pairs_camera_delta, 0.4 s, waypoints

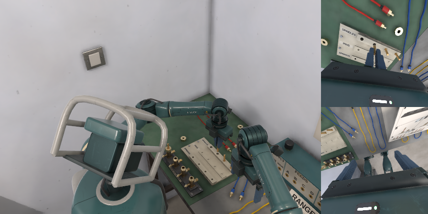R 266 241 975, 8 76 64, 39 56 -73, 110. L 252 162 1360, 8 76 64, 65 45 -62, 7. Base. Camera 1096, -8 -77 -64

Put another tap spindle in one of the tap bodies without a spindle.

L: position x=-50 y=-16 z=-31 grip=-7 | base forward=+0 left=+0 turn_left=+0.0
